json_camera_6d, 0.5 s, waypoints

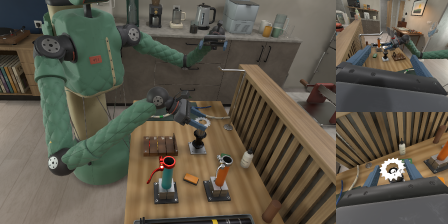R 141 40 860, 87 45 21, -11 58 -80, 67. L 224 -327 1069, -29 61 -74, -95 -13 27, 110. Camera 1468, 7 -80 -59
{"right": {"position": [0.141, 0.040, 0.860], "rotation": [0.486, -0.674, -0.556, -0.109, 0.585, -0.804], "gripper": 0.067}, "left": {"position": [0.224, -0.327, 1.069], "rotation": [-0.067, -0.785, -0.616, -0.954, -0.131, 0.271], "gripper": 0.110}}

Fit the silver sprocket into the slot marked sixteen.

{"right": {"position": [0.130, 0.038, 0.857], "rotation": [0.478, -0.784, -0.396, 0.047, 0.473, -0.880], "gripper": 0.050}, "left": {"position": [0.224, -0.327, 1.069], "rotation": [-0.068, -0.785, -0.616, -0.954, -0.130, 0.271], "gripper": 0.110}}
